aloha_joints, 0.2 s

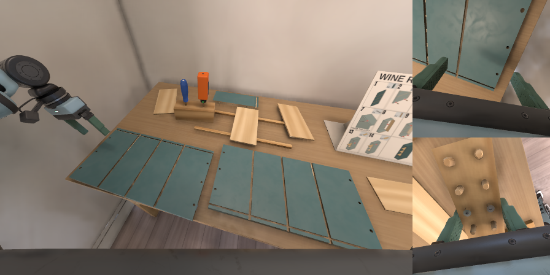R joints 120 119 -98 90 90 -81 -89, 192 -732 56, 0 0 -100, -87 50 0, 60. L joints 121 62 -88 82 104 -90 5, 545 401 116, -6 -25 -97, 26 93 -26, 110. Torso joints 340. Base. Head 0 50. Camera 213 0 476, 64 0 -77, 0 -100 0
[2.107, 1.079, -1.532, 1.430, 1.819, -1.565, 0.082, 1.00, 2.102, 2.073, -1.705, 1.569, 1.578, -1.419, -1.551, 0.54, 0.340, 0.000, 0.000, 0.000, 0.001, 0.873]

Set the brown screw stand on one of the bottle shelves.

[2.109, 1.079, -1.531, 1.429, 1.820, -1.567, 0.082, 1.00, 2.096, 2.080, -1.596, 1.593, 1.580, -1.523, -1.526, 0.41, 0.339, 0.000, 0.000, 0.000, 0.001, 0.873]
